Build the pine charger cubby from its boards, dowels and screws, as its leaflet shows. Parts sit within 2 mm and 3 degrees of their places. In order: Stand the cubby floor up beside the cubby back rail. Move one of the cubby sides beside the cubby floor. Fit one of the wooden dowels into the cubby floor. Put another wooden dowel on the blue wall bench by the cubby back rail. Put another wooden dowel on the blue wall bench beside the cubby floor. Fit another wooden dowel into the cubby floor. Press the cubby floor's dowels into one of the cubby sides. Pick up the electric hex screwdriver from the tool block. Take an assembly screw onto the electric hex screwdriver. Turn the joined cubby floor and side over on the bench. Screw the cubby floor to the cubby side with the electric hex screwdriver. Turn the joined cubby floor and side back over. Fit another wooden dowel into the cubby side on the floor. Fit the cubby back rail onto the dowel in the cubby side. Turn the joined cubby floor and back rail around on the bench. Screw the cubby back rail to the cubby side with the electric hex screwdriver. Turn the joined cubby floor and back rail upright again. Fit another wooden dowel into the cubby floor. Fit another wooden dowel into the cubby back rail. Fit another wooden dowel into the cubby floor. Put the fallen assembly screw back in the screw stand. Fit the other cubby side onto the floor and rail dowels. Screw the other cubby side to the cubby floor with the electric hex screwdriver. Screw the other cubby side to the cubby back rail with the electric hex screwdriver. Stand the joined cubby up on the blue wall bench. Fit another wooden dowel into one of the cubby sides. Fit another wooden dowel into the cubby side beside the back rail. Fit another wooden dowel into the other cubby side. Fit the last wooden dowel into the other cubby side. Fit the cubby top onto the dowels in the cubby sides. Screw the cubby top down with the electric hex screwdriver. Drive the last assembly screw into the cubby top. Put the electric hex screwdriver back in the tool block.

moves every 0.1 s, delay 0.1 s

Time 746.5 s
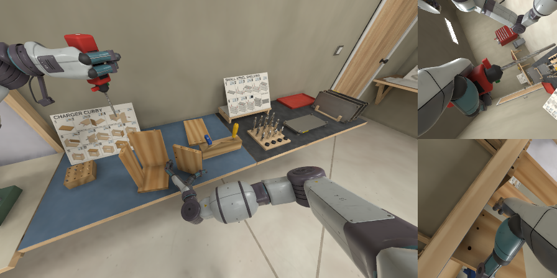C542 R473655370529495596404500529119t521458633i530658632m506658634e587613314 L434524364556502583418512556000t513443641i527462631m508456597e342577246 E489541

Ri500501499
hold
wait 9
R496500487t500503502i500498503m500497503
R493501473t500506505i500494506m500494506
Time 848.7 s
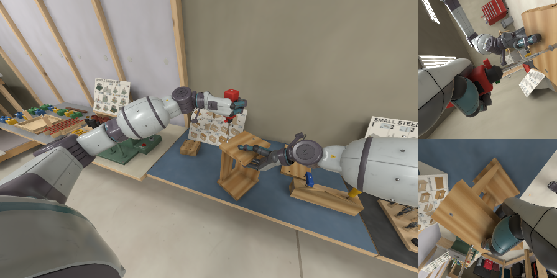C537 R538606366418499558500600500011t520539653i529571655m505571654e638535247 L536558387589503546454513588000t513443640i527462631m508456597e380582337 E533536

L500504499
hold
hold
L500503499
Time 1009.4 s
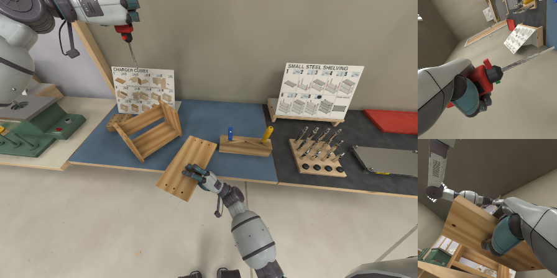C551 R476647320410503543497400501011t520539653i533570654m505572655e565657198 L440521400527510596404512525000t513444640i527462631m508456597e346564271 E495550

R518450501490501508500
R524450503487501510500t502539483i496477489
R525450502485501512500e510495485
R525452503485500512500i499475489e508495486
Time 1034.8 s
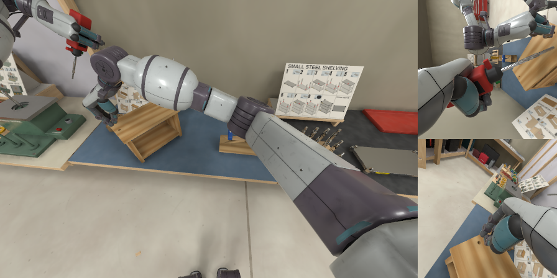C551 R400602359500600501401500510000t520549650i533563654m505565654e531575332 L395547406545564562419500558000t513444640i527462631m508456597e357549290 E495550

hold
Rt501501501i499500500m500499500
hold
Rt501502501
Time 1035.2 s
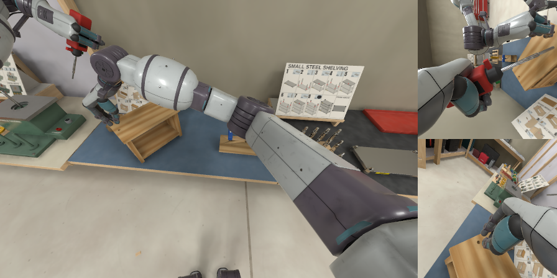C551 R400602359500600501401500510002t520544653i531566656m505565655e531575332 L395547406545564562419500558000t513444640i527462631m508456597e357549289 E495550

R500501499t501504500i499499499
Rt501504500
Rt501504500
Rt500504500
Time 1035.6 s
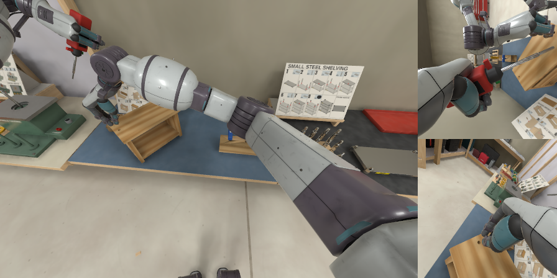C551 R400602359500600501401500510000t521547653i530565655m505565655e531575332 L395547406545564562419500558000t513444640i527462631m508456597e357549289 E495550

Rt501504499i499497499m501498499
Rt503518493i499487495m501493496 E509495
Rt505531486i499477490m501488494 E532482
Rt506536481i499474487m501488493 E562465
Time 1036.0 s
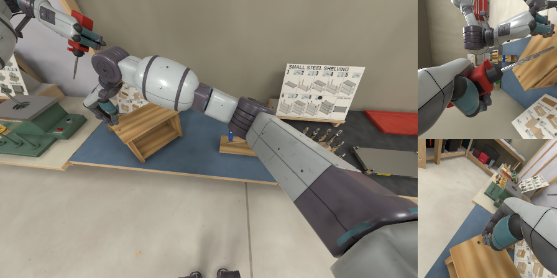C550 R402602360500600501401500512000t521552652i530564654m506562653e533575331 L398548408546564561420500559000t513444640i527462631m508456597e358549291 E496550

Rt506534482i500475487 E584453
Rt506533482i501476487m501492495 E585453
Rt505532482i501477488m500492495 E562465
Rt505531482
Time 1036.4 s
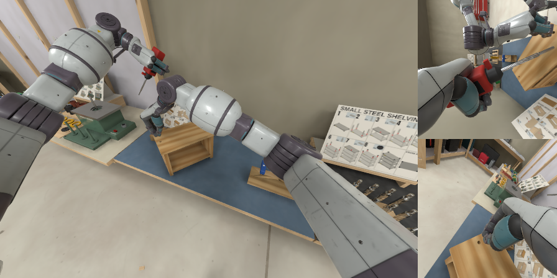C540 R447606382500600501409500542000t520553651i528564654m507560652e562579314 L458551428562564545442500581000t513444640i527462631m508456597e384553330 E514540

Rt505530482i502478488
Rt506530482m500493496
Rt506529483i504479490m500494497
Rt506528483i504480490m500495497
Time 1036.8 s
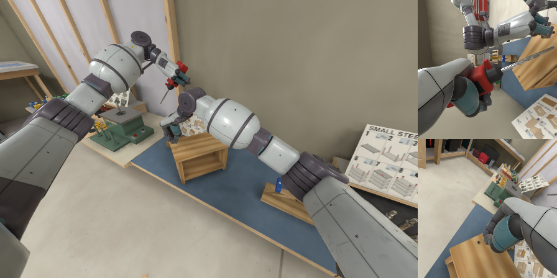C538 R459607385500600501413500549000t518553650i526564653m504559651e569580308 L473552430566564539448500586000t513444640i527462631m508456597e392554338 E518537

Rt506528483i505481490
R501499500500500499500t505524485m500496498
R503496498503497497500t504516490i506489495m500502500
R506492495506492493500t501491500i506510502m498517504
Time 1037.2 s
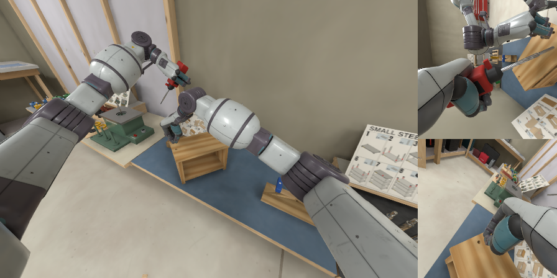C538 R459607385501600501413500548000t518552648i526563652m504559651e569580309 L474552430566564539448500586000t513444640i527462631m508456597e392554338 E518537

R508493492508488491500t501471503i506531505m498533506e507483503
R509497492508487490500t500465504i502530504m499531504
R510500492509487489500t500474503i500524502
R510501492509487489500t501490501i499508499m502507499
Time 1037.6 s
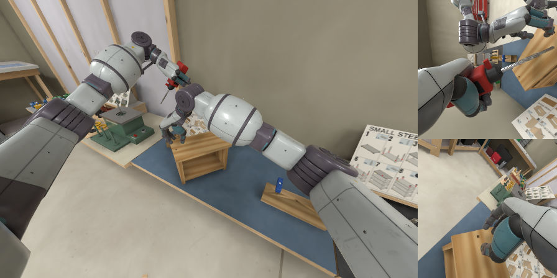C538 R463605383512598514406507534045t519525651i532590657m502590656e572575310 L474553431566564539448500586000t513444640i527462631m508456597e392554338 E518537

R510500492509487489500t501499501i499502499m502501499
R511501492509487489500t501502501i499499499
R511501491509487489500
R511501491509487489500t501502501i499499500m501499500
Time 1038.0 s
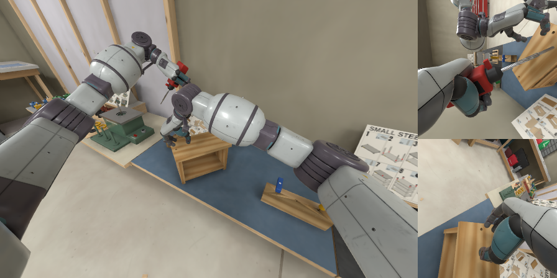C538 R468605380523592530403519518052t520521652i531594655m504593655e575571310 L474553430566564539448500586000t513444640i527462631m508456597e392554338 E518537

R510500492509487489500t501502501i499498500
R510502492508487489500
R511502492508488489500
R511501492509488489500t500501500i500499499
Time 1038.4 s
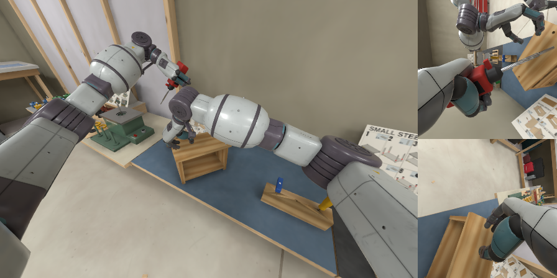C538 R472605378530583547405532503049t521523653i530593655m505592655e579567309 L474553430566564539448500586000t513444640i527462631m508456597e392554338 E518537

R511501491509487490500
R511502491509487490500t501501500i500499499m501499499
R512502492509487489500
R512501492509487489500e512486498
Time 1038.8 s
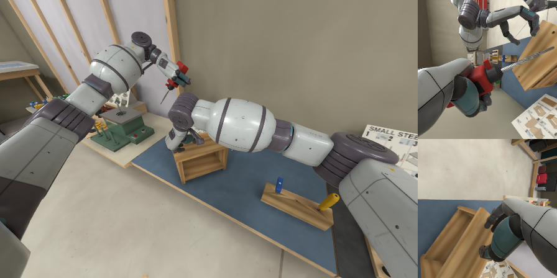C538 R477605375531571563412547491047t521524653i530591654m506592654e584563308 L474553430566564539448500586000t513444640i527462631m508456597e392554338 E518537

R512502492508487489500e513486498
R512502492509487489500
R512502492509487489500
R513501492509487489500
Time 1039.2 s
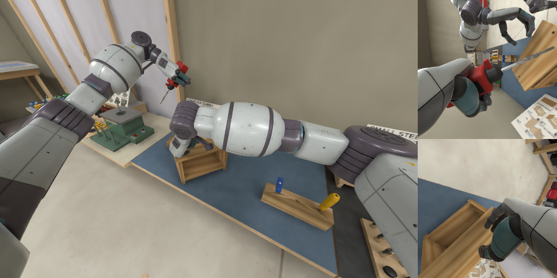C538 R482605372528557577423562483047t522524653i530591654m506591654e589558307 L474552430566564539448500586000t513444640i527462631m508456597e392554338 E518537

R513502492509487490500
R512503492509487490500
R513503493509488489500
R513503493509488489500
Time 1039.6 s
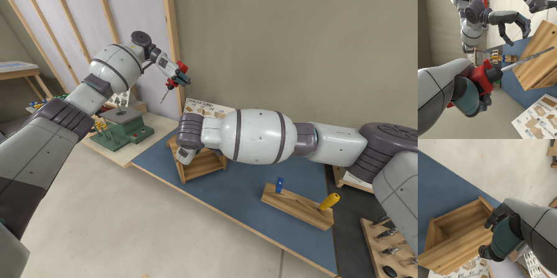C538 R486605369520542588437575479047t522524653i530591654m506591654e596554305 L474552430566564539448500586000t513444640i527462631m508456597e392554338 E518537

R513504493509487489500
R513505493509487489500
R513506493509487489500
R513507493509487489500
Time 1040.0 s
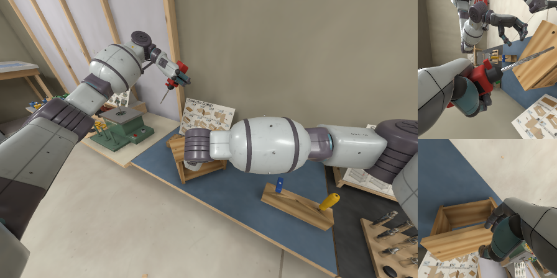C538 R491606367509528596454586479047t522524653i530591654m506591654e601551302 L474552430566564539448500586000t513444640i527462631m508456597e392554338 E518537

R514509493509487490500
R514511494509487490500
R514514494509487489500
R514515494509488489500
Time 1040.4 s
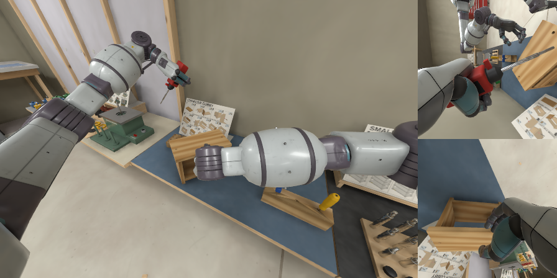C538 R496609364494515599471594484047t522524653i530591654m506591654e608549298 L474552430566564539448500586000t513444640i527462631m508456597e392554338 E518537

R514519494509488489500
R514522495509487490500
R514524495509487490500
R514524495509487490500
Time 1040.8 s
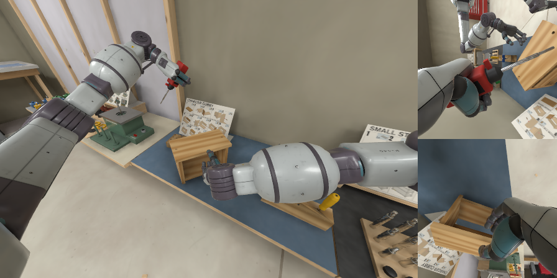C538 R501617362477504597489599493047t522524653i530591654m506591654e614550294 L474552430566564539448500586000t513444640i527462631m508456597e392554338 E518537

R508520502507489491500
R502514511505492493500e498499501
R497507512e494497504
R498503506501499499500e497499502
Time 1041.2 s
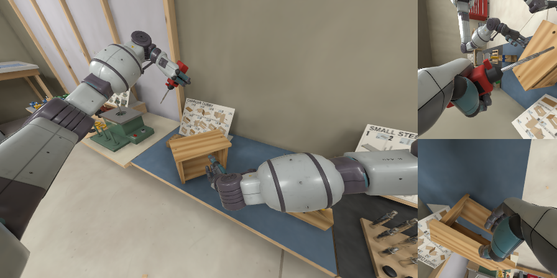C538 R503624364464499593501600502047t522524653i530591654m506591654e617552292 L474552430566564539448500586000t513444640i527462631m508456597e392554338 E518537

hold
hold
hold
R500500500
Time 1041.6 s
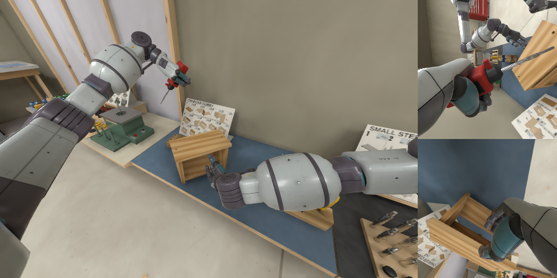C538 R503625365464498593501600502047t522524653i530591654m506591654e617552292 L474552430566564539448500586000t513444640i527462631m508456597e392554338 E518537

hold
R499501501
hold
hold
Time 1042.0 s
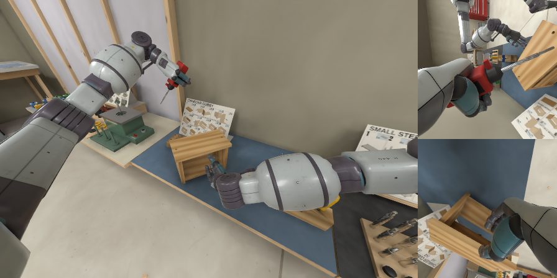C538 R503625365464499593501600502047t522524653i530591654m506591654e617552292 L474552430566564539448500586000t513444640i527462631m508456597e392554338 E518537

hold
R499496507500499500500
R497493514499498500500
R494493520499498500500
R491495522
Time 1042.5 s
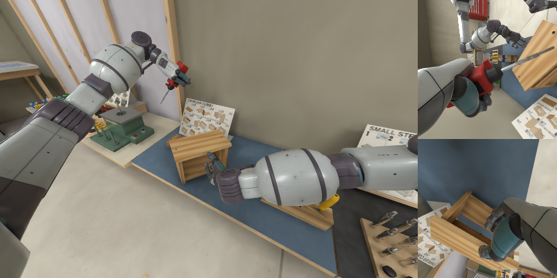C538 R502624369462499593501600501047t522524653i530591654m506591654e616551293 L474552430566564539448500586000t513444640i527462631m508456597e392554338 E518537

R490498523500499500500
R490499523
R491500523
R490499523
